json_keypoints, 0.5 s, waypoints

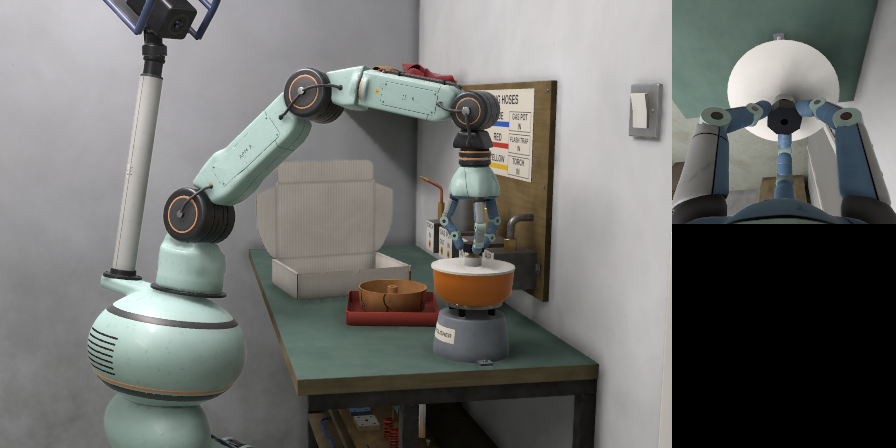R 210 -565 209, 1 0 -100, 36 -93 1, 32, tips 0 -24 145, 21 11 145, -21 13 145. Base. Camera -1020 -1563 477, 66 74 -15, 75 -66 0
{"arm": {"points": [208.4, -564.9, 329.3, 200.3, -540.7, 209.2, 219.3, -589.5, 209.5], "thumb": [0.0, -24.3, 144.8], "index": [20.9, 11.0, 144.7], "middle": [-20.7, 13.3, 144.9]}, "base": [0.0, 0.0, 0.000]}

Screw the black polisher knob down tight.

{"arm": {"points": [207.4, -565.0, 331.5, 221.5, -551.2, 211.7, 196.4, -579.2, 211.4], "thumb": [0.0, 4.1, 128.4], "index": [-14.7, -6.4, 118.7], "middle": [13.3, -10.3, 118.1]}, "base": [-0.5, 1.1, 0.000]}
